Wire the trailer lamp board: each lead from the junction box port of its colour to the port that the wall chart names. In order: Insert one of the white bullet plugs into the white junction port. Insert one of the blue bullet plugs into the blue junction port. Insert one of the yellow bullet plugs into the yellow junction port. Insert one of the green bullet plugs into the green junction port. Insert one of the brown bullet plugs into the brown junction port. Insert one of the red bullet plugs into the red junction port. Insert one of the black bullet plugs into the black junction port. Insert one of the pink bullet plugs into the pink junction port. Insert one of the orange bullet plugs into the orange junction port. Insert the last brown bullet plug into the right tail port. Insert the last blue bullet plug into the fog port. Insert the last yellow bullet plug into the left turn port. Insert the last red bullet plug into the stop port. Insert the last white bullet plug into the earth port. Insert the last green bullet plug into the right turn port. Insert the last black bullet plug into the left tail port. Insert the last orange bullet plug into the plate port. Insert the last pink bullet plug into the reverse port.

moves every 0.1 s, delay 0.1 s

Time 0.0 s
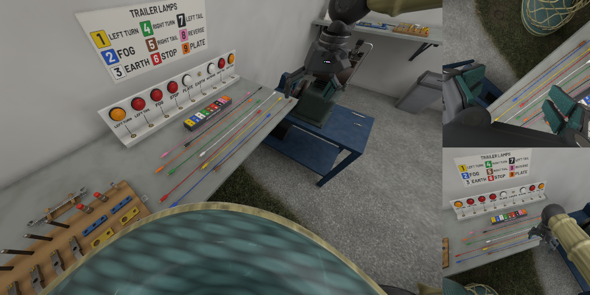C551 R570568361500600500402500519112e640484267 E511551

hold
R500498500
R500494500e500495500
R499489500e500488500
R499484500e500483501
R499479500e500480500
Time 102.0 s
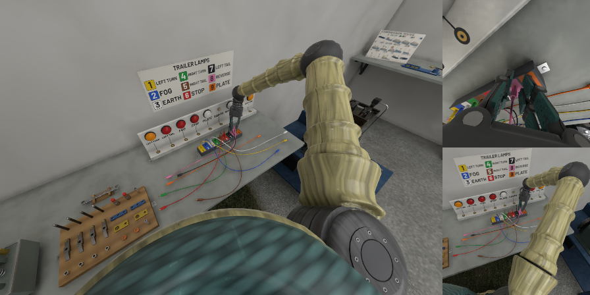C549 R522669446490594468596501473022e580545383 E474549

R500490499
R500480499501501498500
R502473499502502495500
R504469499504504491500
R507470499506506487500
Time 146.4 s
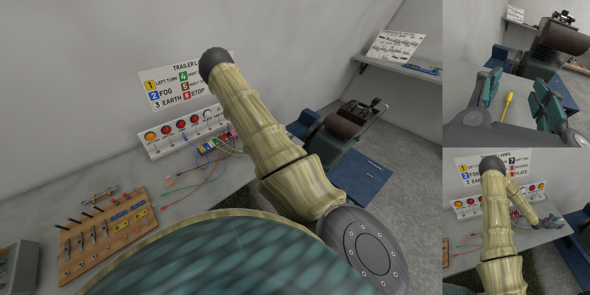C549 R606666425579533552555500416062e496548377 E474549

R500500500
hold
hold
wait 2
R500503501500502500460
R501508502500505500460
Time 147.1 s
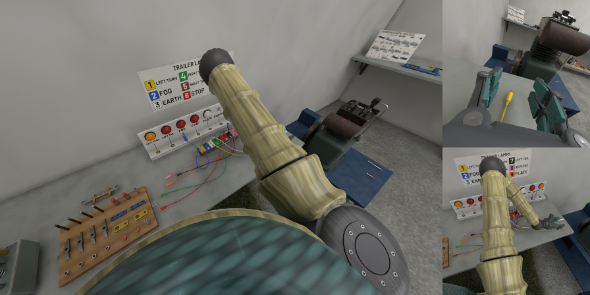C549 R606667425579533552555500416062e496548377 E474549

R502514504500507500460
R502517504500508500475
R501517503500507500500
R501514501500504500500
R500509500
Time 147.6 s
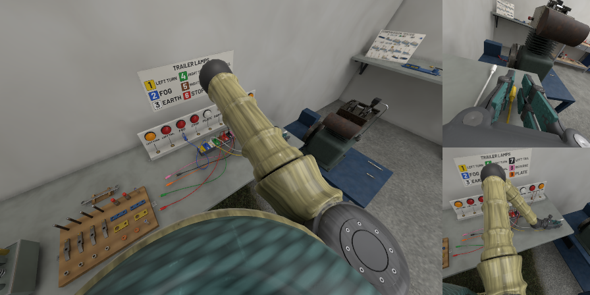C549 R607675427585533542544500410017e495556378 E474549

R500505499
hold
R499501500499500500500
hold
hold
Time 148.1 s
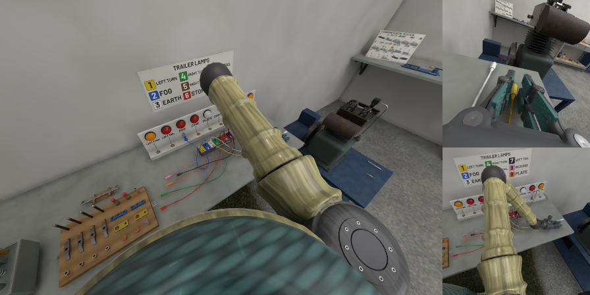C549 R607676427585532541543499410016e495559379 E474549

hold
R500501500500500500483
hold
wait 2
R499499499
R498495499
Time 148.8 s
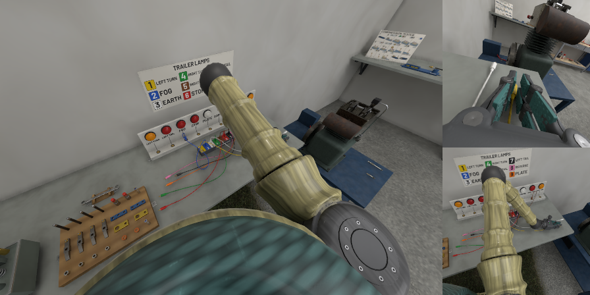C549 R607676427585532541543500410011e495559379 E474549

R493488498500500501500
R486479497501501503500e494473493
R475474495503502504500e491464489
R464471494505503506500
R455471493507504508500
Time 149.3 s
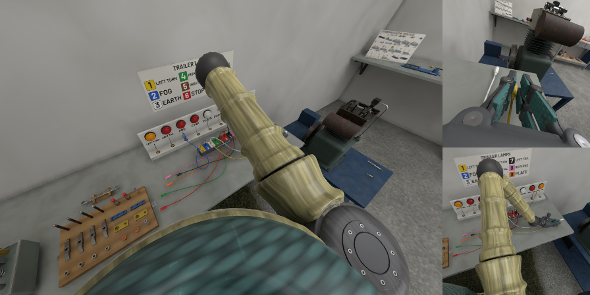C549 R601669425584535541542503409011e492548375 E474549

R449470492507505510500
R446471491508505511500e485450472
R445471492508505512500
R446472492508505513500
R446472492508504513500e493453468
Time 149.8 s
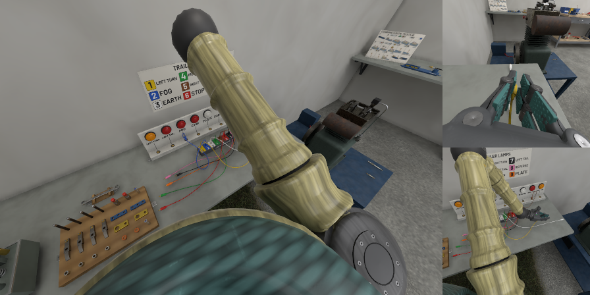C549 R573653421580545540533523408011e483522361 E474549

R446474491508504513500e497456469
R446477490507504514500e500458469
R445482490505503515500e503463471
R444488489504503516500e507467475
R443493488504504516500e510471480
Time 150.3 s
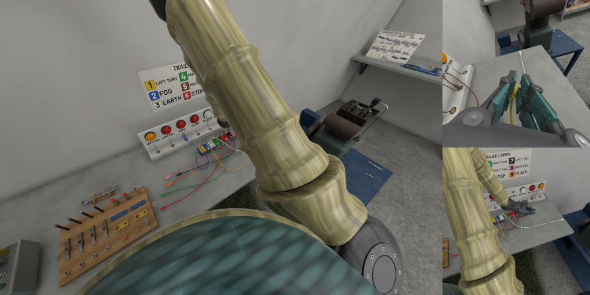C549 R543640416569558542518542411011e480499344 E474549

R443497488503504517500e513475485
R443499488502504518500
R443499488501504518500
R443499488500504518500e518482494
R443499488500504519500e520485498
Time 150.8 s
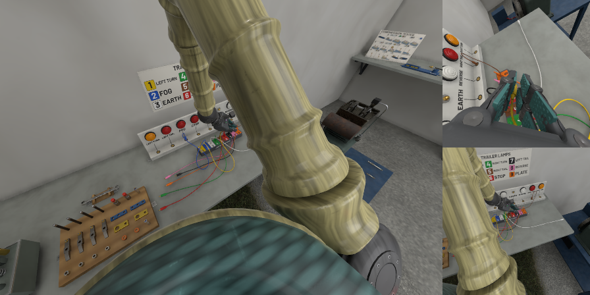C549 R512638409551575542497550413011e485487334 E474549

R444500489500505518500e518488499
R443500489499505518500
R442500488498504517500
R443500488498504517500
R443501488498505517500e511499508
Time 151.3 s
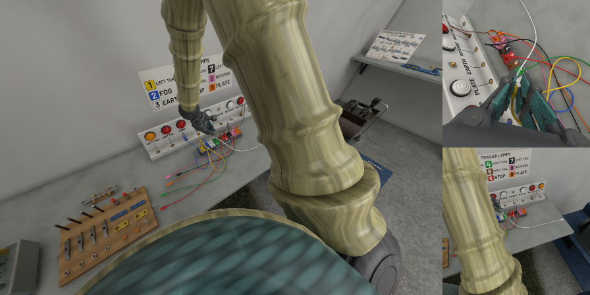C549 R485637404530587538476546414011e493481333 E474549

R443501489497505516500e510502511
R443502489496505516500e506505510
R442502489497505516500e502507508
R442501488497505515500e498508508
R442501488496505514500e495509508
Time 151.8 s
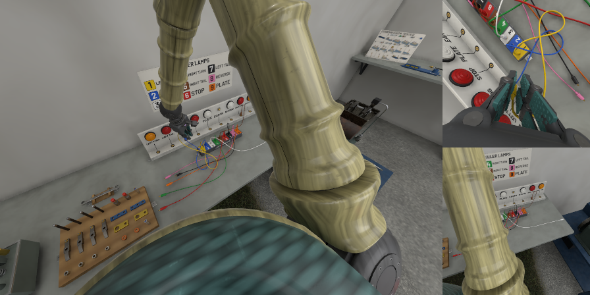C549 R454638397507594533457532416011e495482336 E474549

R443504489496505514500e492512509
R445508492496506513500
R451514496496507512500
R458522501496508511500
R466529504496508509500
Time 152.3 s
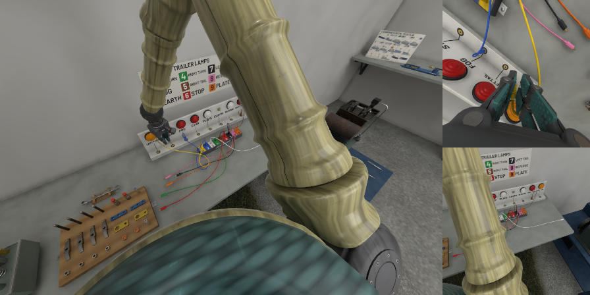C549 R423641392487595527443515419011e489490341 E474549

R474534508496508507500
R483533509497507505500
R489529507499504503500
R494521504500502502500
R497513502500501501500
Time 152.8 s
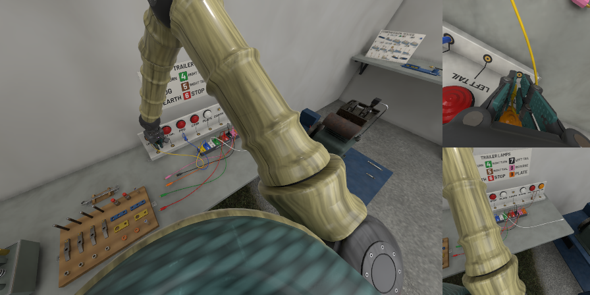C549 R408658395478595523431502427011e480505347 E474549

R499507501
R500503500
hold
hold
hold
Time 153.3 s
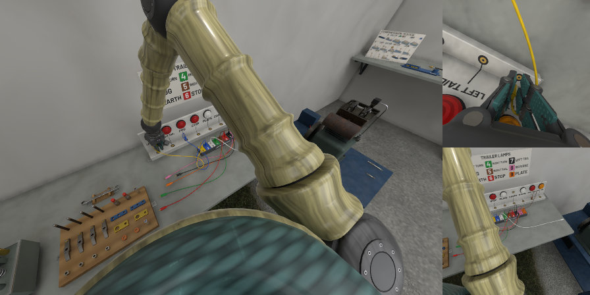C549 R407662396477595523431501428011e477508348 E474549

hold
hold
R497506497
R495512495
R496512497
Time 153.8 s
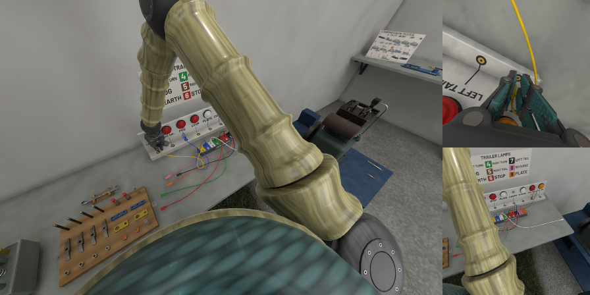C549 R407663396477595523431501428011e476509348 E474549

R499509499
R501507499
R501507500
R500508500
R500510499
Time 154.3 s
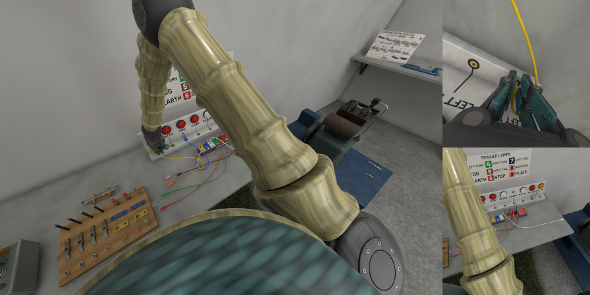C549 R406668395477594523431501428011e472512347 E474549

R501510499
R501512499
R501511499
R501511499
hold
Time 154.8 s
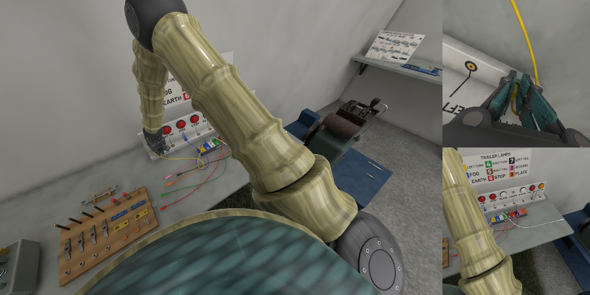C549 R406670396476594525431501428011e469514346 E474549

hold
hold
R500506499
R500501499498500498511
R501500499
hold
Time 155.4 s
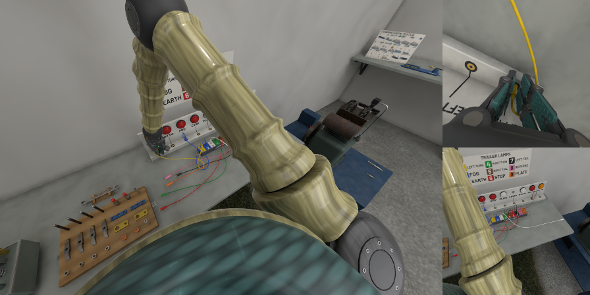C549 R406670395476594524431501428020e470513345 E474549

R500499500
R499499499
R500495498e507497504
R502489496e510491502
R505479494498501501500e514483499
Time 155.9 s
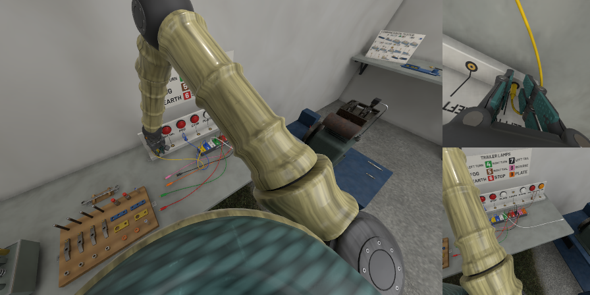C549 R406669394477594524431501428022e472513347 E474549

R507470491497503503500e522476500
R508461489494507506500
R510457487490510509500
R511457487486513512500
R511461486484515515540
